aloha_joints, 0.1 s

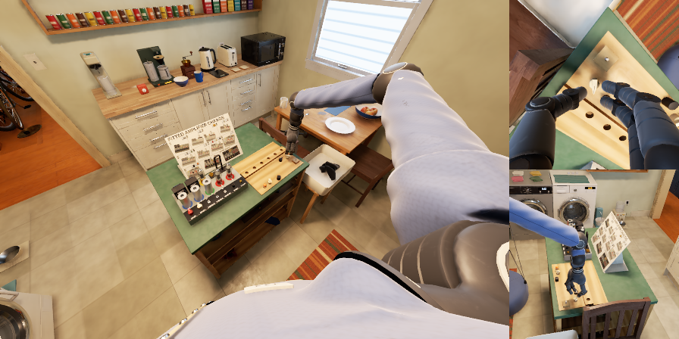R joints 92 42 -124 69 -59 12 -33, 894 -493 926, 0 0 -100, -88 47 0, 23, tips 0 -24 177, 15 22 178, -15 22 178. Torso joints 894. Base. Head -17 49. Camera 148 -16 1710, 62 -20 -76, -29 -96 1
[1.598, 0.736, -2.161, 1.196, -1.026, 0.214, -0.567, 0.15, 0.000, -0.024, 0.177, 0.015, 0.022, 0.178, -0.015, 0.022, 0.178, 0.894, 0.000, 0.000, 0.000, -0.294, 0.847]

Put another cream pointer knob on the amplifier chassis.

[1.566, 0.729, -2.155, 1.171, -1.002, 0.215, -0.567, 0.16, 0.000, -0.024, 0.177, 0.015, 0.021, 0.178, -0.015, 0.022, 0.178, 0.905, 0.000, 0.000, 0.000, -0.294, 0.847]
